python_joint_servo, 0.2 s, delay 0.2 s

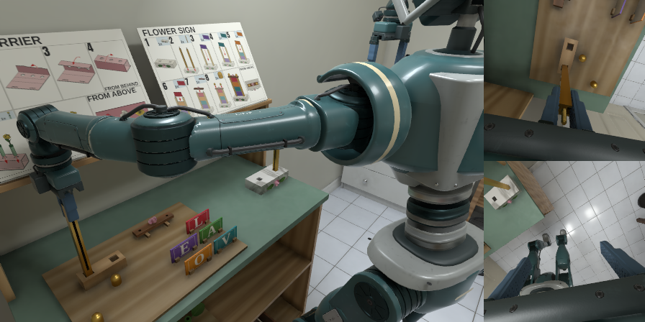R joints 143 51 -112 112 -53 98 -123, 355 -218 465, 0 0 -100, 0 -100 0, 110. L joints 95 88 -102 57 -86 84 81, 326 712 223, 0 0 -100, -93 -38 0, 16. Torso joints 444. Base. Camera -320 621 639, 79 -40 -47, -45 -89 1
right.servo_j([2.502, 0.893, -1.963, 1.962, -0.923, 1.702, -2.144])
right.gripper.move(0.110)
left.servo_j([1.666, 1.534, -1.781, 0.987, -1.505, 1.474, 1.406])
left.gripper.move(0.016)
torso.move(0.444)
base.move(0.000, 0.000, 0.000)

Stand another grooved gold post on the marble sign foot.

left.servo_j([1.732, 1.566, -1.682, 1.157, -1.593, 1.615, 1.274])
left.gripper.move(0.001)
